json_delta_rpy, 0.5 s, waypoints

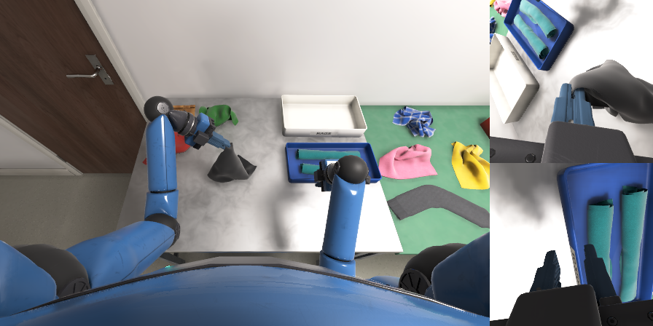R 428 -262 93, 34 1 -94, 94 2 34, 31. L 504 64 196, -3 -74 -67, -37 63 -68, 3. Base. Head 0 60. Camera 97 0 785, 50 0 -87, 0 -100 0

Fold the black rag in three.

{"right": {"position": {"x": -0.1, "y": 0.0, "z": 0.0}}, "left": {"position": {"x": -64.1, "y": -8.0, "z": -54.0}, "rotation": {"roll": 5.7, "pitch": 0.1, "yaw": -0.2}, "grip": 0.00}}
